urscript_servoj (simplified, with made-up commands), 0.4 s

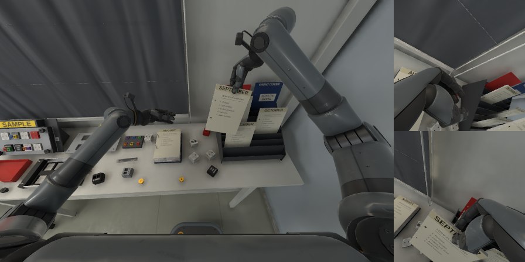R joints 56 49 -27 105 69 -101 54, 593 -150 421, -31 19 -93, 95 5 -31, 0, tips 17 38 123, 24 54 125, 6 53 124, -13 52 121. L joints 12 47 -16 117 75 -51 82, 567 117 291, -4 -97 -24, -85 -10 52, 19, tips 16 -29 124, 25 -65 125, 6 -64 125, -14 -65 121. Torso joints 722. Base. Head 0 50. Camera 127 0 722, 64 0 -77, 0 -100 0
right: servoj([0.9741, 0.8573, -0.4767, 1.8249, 1.2042, -1.7641, 0.9356])
right: rq_move(255)
right: set_thumb([0.017, 0.038, 0.123])
right: set_index([0.024, 0.054, 0.125])
right: set_middle([0.006, 0.053, 0.124])
right: set_ring([-0.013, 0.052, 0.121])
left: servoj([0.2031, 0.8257, -0.2792, 2.0379, 1.3142, -0.8965, 1.4287])
left: rq_move(205)
left: set_thumb([0.016, -0.029, 0.124])
left: set_index([0.025, -0.065, 0.125])
left: set_middle([0.006, -0.064, 0.125])
left: set_ring([-0.014, -0.065, 0.121])
set_torso([0.722])
set_base([0.000, 0.000, 0.0000])
set_head([-0.0016, 0.8803])

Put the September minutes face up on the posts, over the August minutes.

right: servoj([1.0447, 0.6806, -0.5883, 1.7274, 1.1808, -1.7275, 1.0625])
right: rq_move(254)
right: set_thumb([0.022, 0.069, 0.108])
right: set_index([0.022, 0.034, 0.115])
right: set_middle([0.006, 0.046, 0.120])
right: set_ring([-0.013, 0.049, 0.119])
left: servoj([0.1897, 0.8077, -0.3014, 2.0930, 1.2058, -0.8389, 1.4451])
left: rq_move(204)
